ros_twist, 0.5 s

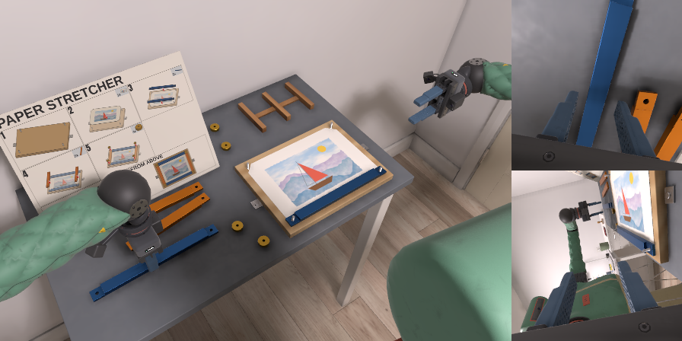R 591 -476 939, -11 99 -9, 1 -9 -100, 50. L 567 233 840, 0 0 -100, 99 13 0, 44. Base. Camera 70 242 1640, 57 -30 -76, -46 -89 1

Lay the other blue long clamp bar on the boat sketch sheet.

right_twist: {linear: {x: 0.000, y: 0.000, z: 0.000}, angular: {x: 0.00, y: 0.00, z: 0.00}}
right_gripper: {position: 0.050}
left_twist: {linear: {x: 0.003, y: -0.027, z: -0.047}, angular: {x: 0.00, y: -0.02, z: -0.02}}
left_gripper: {position: 0.044}
cmd_vel: {linear: {x: 0.000, y: 0.000}, angular: {z: 0.000}}
